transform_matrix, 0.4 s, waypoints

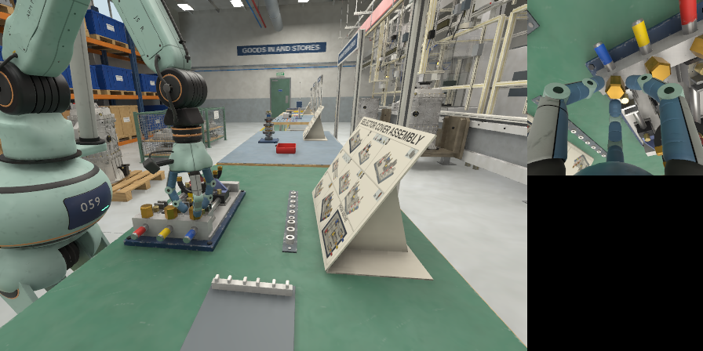R 416 -72 892, 0 -1 -100, -55 84 -1, 33, tips 0 -24 146, 22 12 147, -21 12 146. Base. Camera 646 -556 1120, -14 95 -29, 99 14 -2
matrix: -0.836 -0.549 0.000 0.416 -0.549 0.836 -0.007 -0.072 0.003 -0.006 -1.000 0.892; gripper: 0.033; thumb: 0.000 -0.024 0.146; index: 0.022 0.012 0.147; middle: -0.021 0.012 0.146
base: 0.000 0.000 0.000

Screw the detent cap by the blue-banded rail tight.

matrix: -0.768 -0.640 0.002 0.416 -0.640 0.768 -0.006 -0.072 0.003 -0.006 -1.000 0.891; gripper: 0.034; index: 0.022 0.013 0.146
